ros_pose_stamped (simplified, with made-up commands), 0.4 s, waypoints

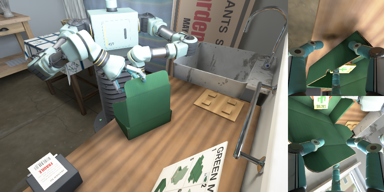R 578 -45 1018, 11 72 -69, -33 68 66, 58, tips 0 -39 145, 32 18 145, -32 18 145. L 455 22 820, 25 -1 -97, 7 100 1, 66, tips 0 41 147, 36 -21 147, -36 -21 147. Base. Camera 1099 -219 1362, -74 29 -60, 37 93 0
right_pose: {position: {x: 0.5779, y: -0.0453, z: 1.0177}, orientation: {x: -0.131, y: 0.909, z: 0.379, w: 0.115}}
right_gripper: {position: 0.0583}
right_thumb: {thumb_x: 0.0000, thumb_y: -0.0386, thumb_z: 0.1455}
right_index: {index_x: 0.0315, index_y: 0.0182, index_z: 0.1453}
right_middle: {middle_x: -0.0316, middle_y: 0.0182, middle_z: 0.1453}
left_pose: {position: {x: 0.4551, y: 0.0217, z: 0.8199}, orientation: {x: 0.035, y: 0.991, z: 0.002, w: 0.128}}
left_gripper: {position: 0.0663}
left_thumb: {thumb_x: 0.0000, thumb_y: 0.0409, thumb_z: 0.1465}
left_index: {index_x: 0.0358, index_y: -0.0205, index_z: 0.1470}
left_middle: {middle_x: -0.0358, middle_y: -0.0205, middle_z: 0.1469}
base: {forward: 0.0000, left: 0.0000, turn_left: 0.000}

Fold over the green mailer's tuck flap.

right_pose: {position: {x: 0.5768, y: -0.0421, z: 1.0064}, orientation: {x: -0.200, y: 0.854, z: 0.375, w: 0.300}}
right_gripper: {position: 0.0598}
right_thumb: {thumb_x: 0.0000, thumb_y: -0.0372, thumb_z: 0.1464}
right_index: {index_x: 0.0322, index_y: 0.0186, index_z: 0.1470}
right_middle: {middle_x: -0.0327, middle_y: 0.0187, middle_z: 0.1470}
left_pose: {position: {x: 0.4551, y: 0.0217, z: 0.8195}, orientation: {x: 0.035, y: 0.991, z: 0.002, w: 0.128}}
left_gripper: {position: 0.0671}
left_thumb: {thumb_x: 0.0000, thumb_y: 0.0417, thumb_z: 0.1468}
left_index: {index_x: 0.0357, index_y: -0.0213, index_z: 0.1468}
left_middle: {middle_x: -0.0357, middle_y: -0.0214, middle_z: 0.1467}
base: {forward: -0.0001, left: 0.0001, turn_left: 0.000}
